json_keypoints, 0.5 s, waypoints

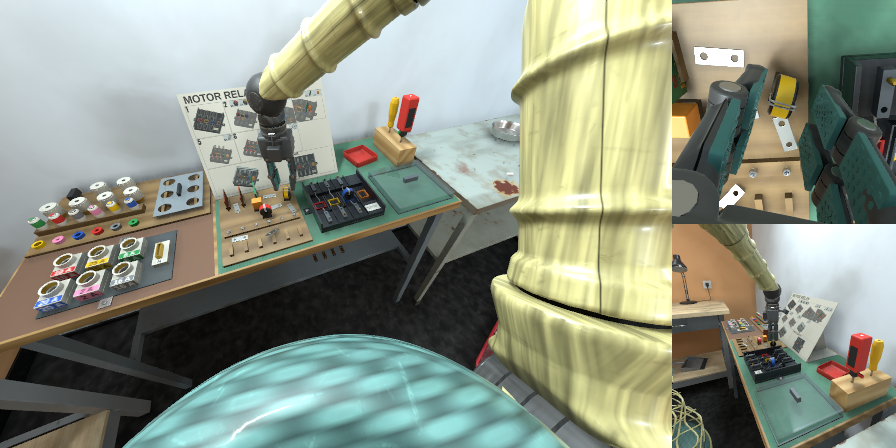R 690 12 76, 0 0 -100, -20 -98 0, 36. Camera 127 -17 482, 66 -15 -74, -22 -98 0
{"arm": {"points": [689.9, 12.2, 195.5, 695.6, 39.4, 75.5, 684.5, -15.4, 75.6]}}

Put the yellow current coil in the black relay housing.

{"arm": {"points": [688.2, 10.9, 165.8, 694.0, 39.4, 46.0, 683.3, -15.5, 45.5]}}
